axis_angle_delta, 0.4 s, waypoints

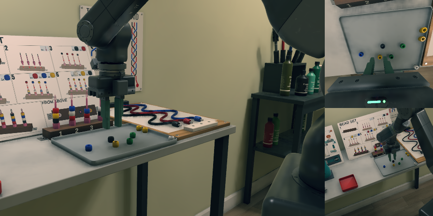R 582 -51 66, 0 0 -100, -31 -95 0, 25. Camera 96 579 272, 47 -86 -20, -88 -48 3

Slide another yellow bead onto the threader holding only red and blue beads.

position: -1.2 0.1 -4.2; rotation: 0.00 0.03 1.00 2.0
